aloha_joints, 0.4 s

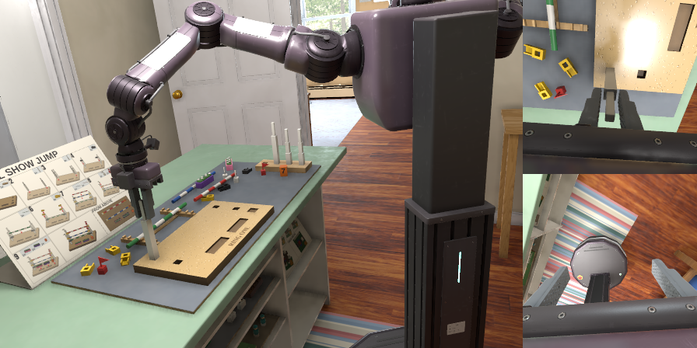R joints 122 36 -106 113 -83 25 165, 420 -136 1099, 0 0 -100, 0 -100 0, 110. L joints 134 58 82 86 60 23 -95, -5 695 973, 0 1 -100, -55 -84 0, 22. Torso joints 766. Base. Camera -974 511 1379, 93 -10 -34, -15 -98 -11
[2.330, 1.013, 1.428, 1.501, 1.053, 0.409, -1.665, 0.20, 2.127, 0.633, -1.851, 1.974, -1.457, 0.431, 2.873, 1.00, 0.766, 0.000, 0.000, 0.000]

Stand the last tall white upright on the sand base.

[2.355, 0.962, 1.335, 1.512, 1.138, 0.442, -1.639, 0.20, 2.127, 0.633, -1.851, 1.974, -1.457, 0.431, 2.873, 1.00, 0.766, 0.000, 0.000, -0.001]
